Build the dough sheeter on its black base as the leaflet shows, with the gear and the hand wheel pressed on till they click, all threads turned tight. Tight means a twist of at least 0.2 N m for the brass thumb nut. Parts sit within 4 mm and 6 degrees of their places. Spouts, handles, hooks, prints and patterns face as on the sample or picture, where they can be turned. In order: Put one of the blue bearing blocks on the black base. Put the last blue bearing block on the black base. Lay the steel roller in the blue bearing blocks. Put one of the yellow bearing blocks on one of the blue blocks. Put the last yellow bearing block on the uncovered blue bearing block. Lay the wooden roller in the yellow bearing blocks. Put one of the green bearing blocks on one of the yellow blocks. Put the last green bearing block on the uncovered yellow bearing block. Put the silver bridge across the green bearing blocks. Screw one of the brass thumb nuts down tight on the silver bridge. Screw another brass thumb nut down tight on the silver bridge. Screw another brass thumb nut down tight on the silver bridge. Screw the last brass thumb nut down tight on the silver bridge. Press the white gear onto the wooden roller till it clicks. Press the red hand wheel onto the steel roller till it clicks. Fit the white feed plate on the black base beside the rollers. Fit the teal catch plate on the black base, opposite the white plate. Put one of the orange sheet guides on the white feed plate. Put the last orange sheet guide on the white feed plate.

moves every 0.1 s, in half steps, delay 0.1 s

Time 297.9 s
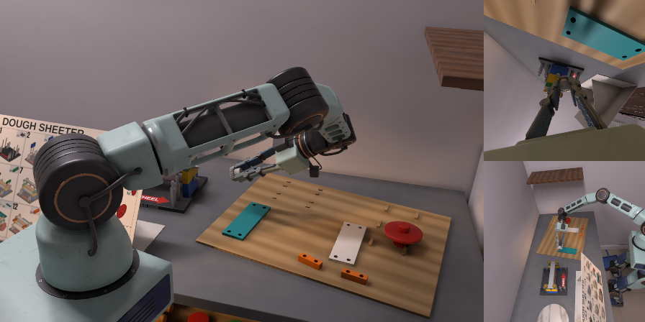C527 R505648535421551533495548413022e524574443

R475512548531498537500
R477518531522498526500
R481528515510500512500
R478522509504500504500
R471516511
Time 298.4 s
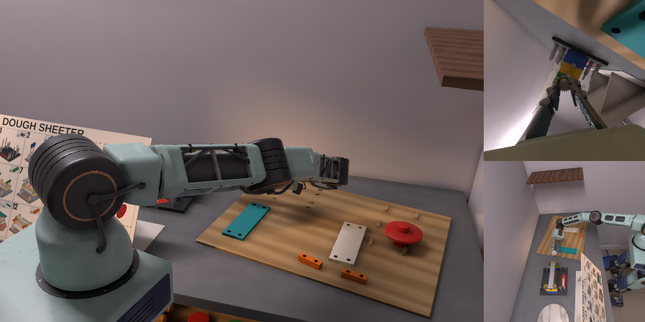C527 R498652547409517538481565426022e513606455

R468510511
R476504508
R489500503
R494500500
hold
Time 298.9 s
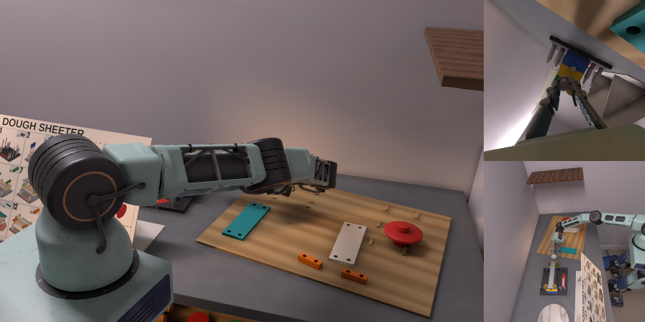C527 R491654549409517538481565427022e513605454

hold
hold
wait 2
R485502502499498499500
R469504504497498497500
R465502505498498496500
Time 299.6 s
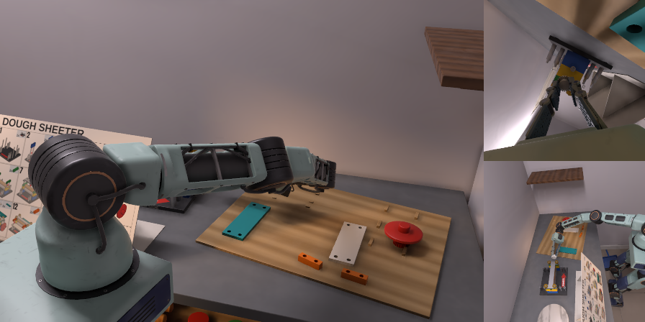C527 R489654549409518537483565426022e514603454

R469500504500498497500
R475502504
R480500504
R483500506
R485500505
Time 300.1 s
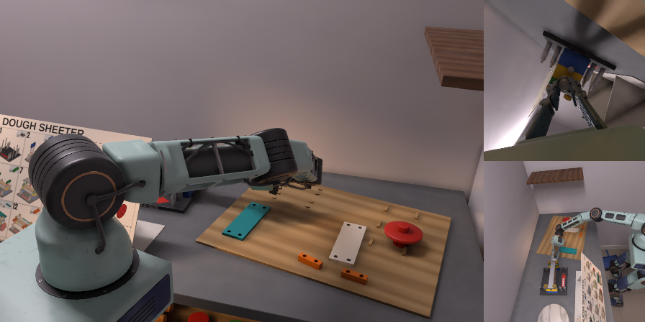C527 R481655550409519536484565426022e515600454

R490500502
hold
R500500500
hold
hold
R493500502
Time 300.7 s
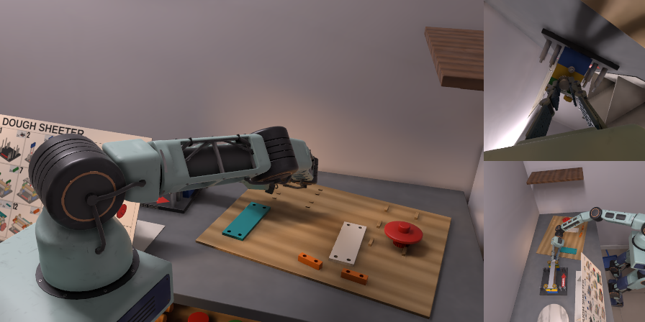C527 R480655550409519536484565426022e515599454

R489500503
R486500503
R482500505
R476500505
R472500507
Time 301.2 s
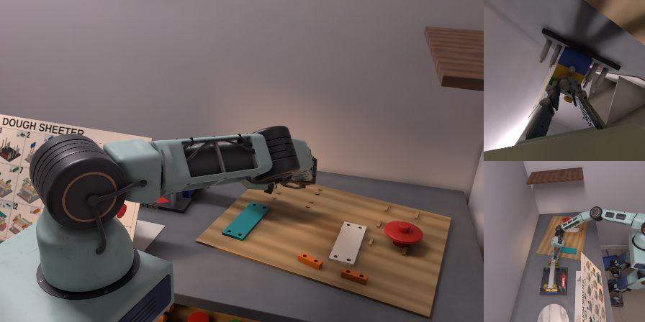C527 R479655551409519537484565426022e516599453

hold
R473500505
R480500504
R489500500
R496500499
R503500497
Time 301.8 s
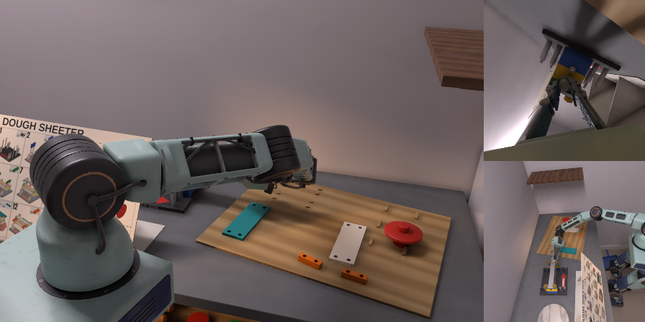C527 R479655551409519537484565426022e516599453

R503500497
hold
R501500499499498499500
hold
R501500499
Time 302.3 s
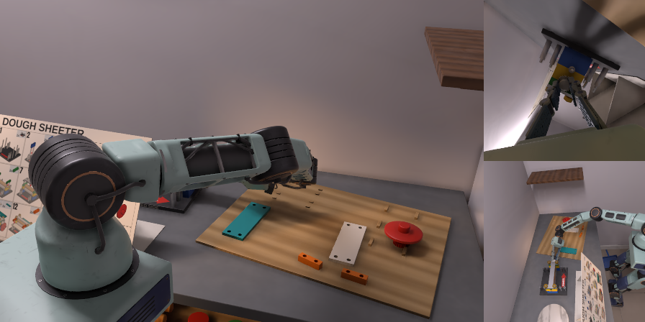C527 R479655551409519536484565426022e516599454

hold
hold
hold
R501500499500498500512
hold
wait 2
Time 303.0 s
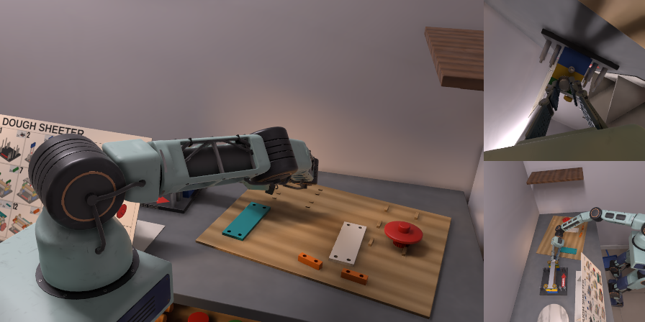C527 R480655550409519536484565425034e515600454

hold
hold
R521498495
R541494489
R546484486500500497500
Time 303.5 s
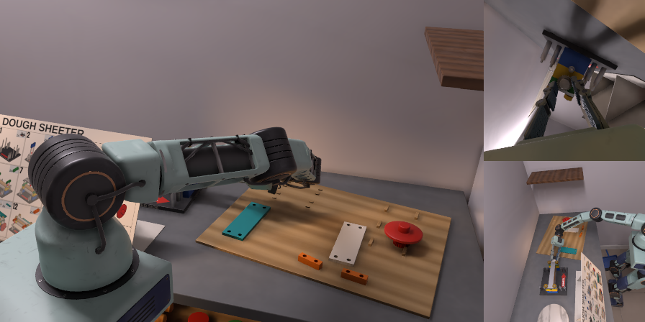C527 R483655550409519536484565425034e515600454

R542474487497500494500
R553474481491502486500
R568484471486502476503
R581488463483504471500
R585492462482504467500
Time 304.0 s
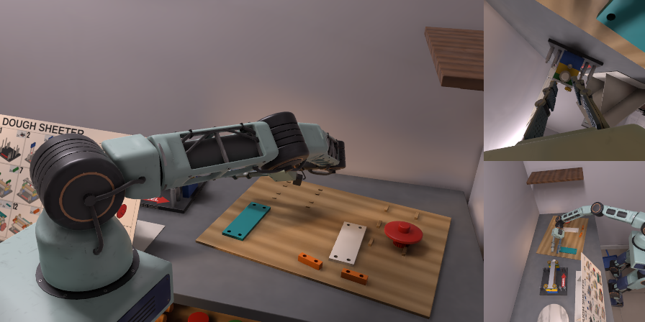C527 R499649544413534535491561421037e519592451

R589492460480504465500e512434478
R589494460480504465500e506442481
R588496462480506465500
R589496460480506465503
R589496460483506465500
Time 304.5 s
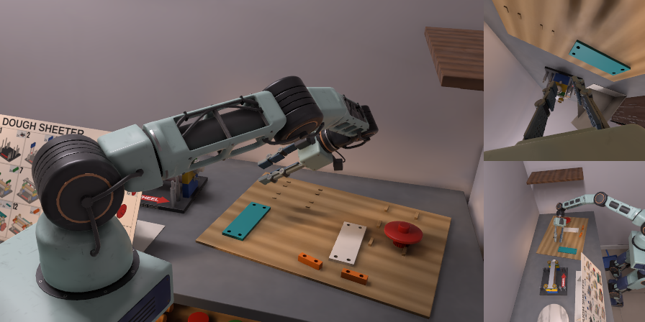C527 R526647532433568530505544410040e522572445

R588498462483508465500
R589498460482508464500
R589498460482508464503
R591498462485508464500
R591498462485510464500
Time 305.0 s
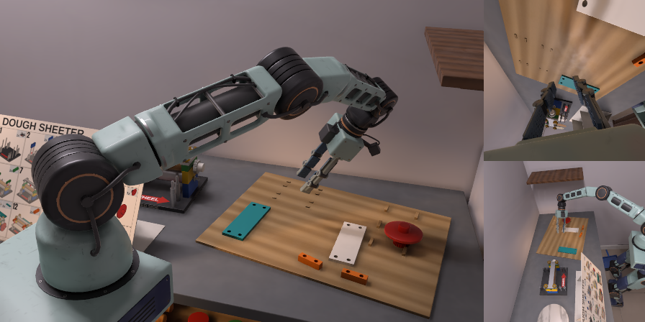C527 R548647522459588523509529405043e520562444

R591498462485510464500
R588498462485510464503
R589500460486510462500
R592500460487510461500e493474496
R592502460487510464500
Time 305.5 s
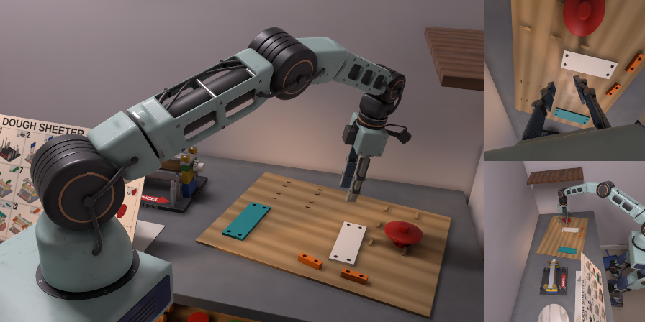C527 R575646510497599511507512401046e517553443

R592502460489510462503
R592504460489510462500
R588508462490510464500
R573516469493508469500
R552520477494506478500
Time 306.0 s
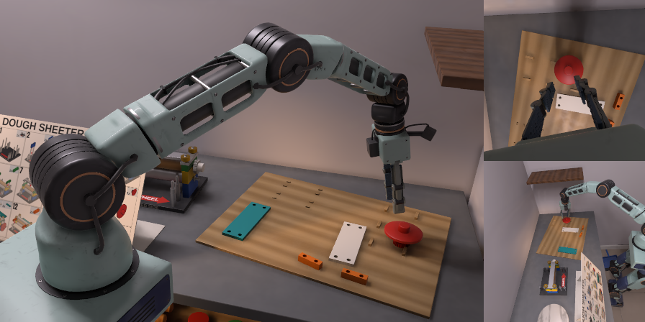C527 R598647500527596502500502400049e516552445

R525520491495502487500
R508520497
R500514500
hold
hold
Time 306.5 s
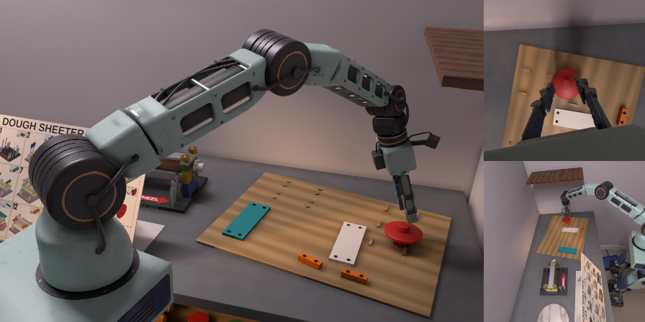C527 R603651498534594499499500400049e515554447

hold
hold
R499510499500494500500
R497522497500488500500
R498534496500488500500
R499540499
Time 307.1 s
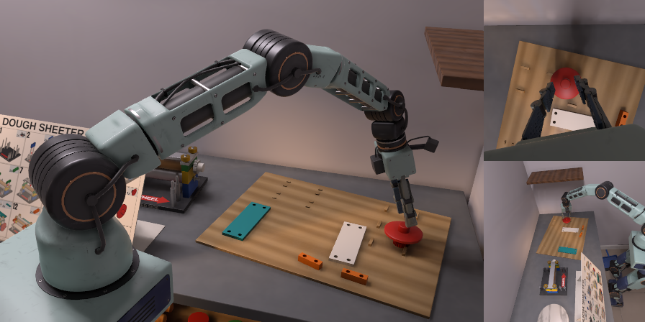C527 R602654498534594501504500400049e516554447

R500534500500498500500
R500522500
R500510500
R500504500
hold
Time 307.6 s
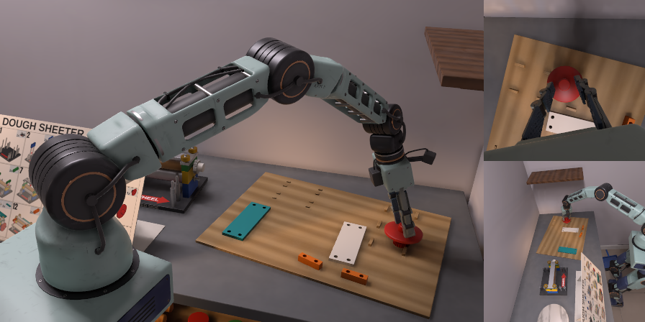C527 R602661497534594502506500400049e517558447

R500500500500500500460
R500500500500500500460
R500500500500500500460
R500500500500500500460
R500500500500500500468
hold
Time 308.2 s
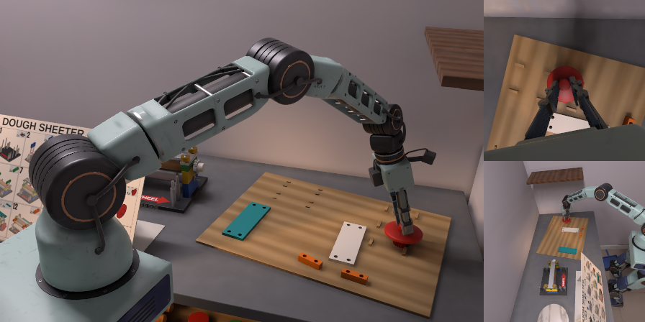C527 R602661497534594502506500400027e517558447

hold
hold
hold
hold
R496478502501500501500
R486458506503500506500
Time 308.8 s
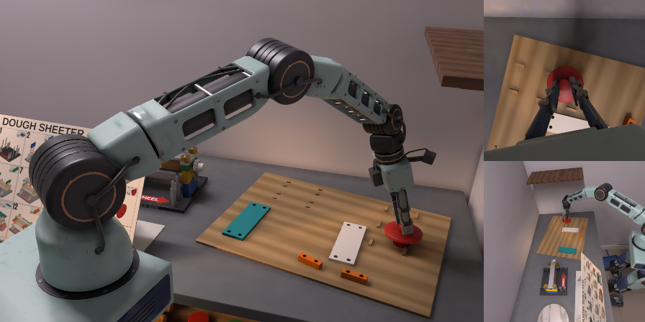C527 R602661497534594502506500400026e517558447

R460450520508500518500
R429462532510498531500
R415476541510498536500
R410488544511500541500
R410498544513500542500
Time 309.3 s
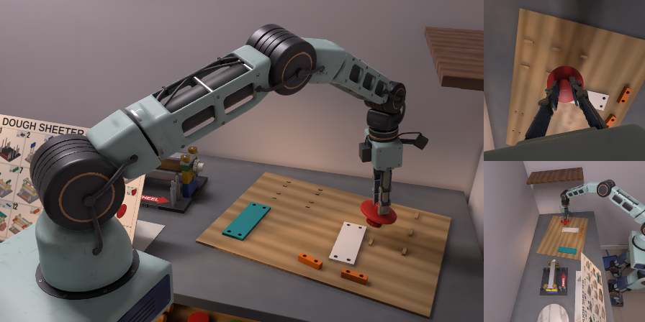C527 R586651505512599509506509401026e517552444

R411500543511500541500
R408502543511500541500
R408506543511498541500
R412506541513498539500
R412508541513500539500e516548501
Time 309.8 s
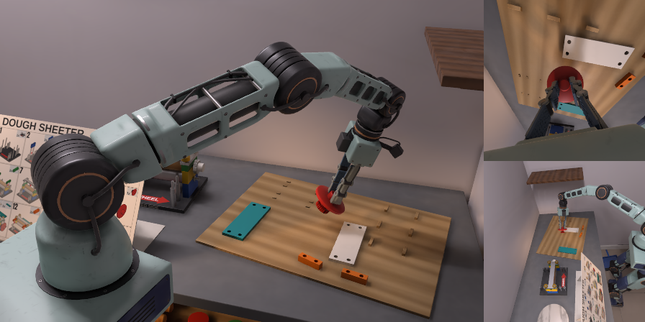C527 R562652517475595519501520402026e520560444

R409508541511500541500
R409510541513500542500
R411508543513500542500
R412508541511498541500
R411510543511498541500
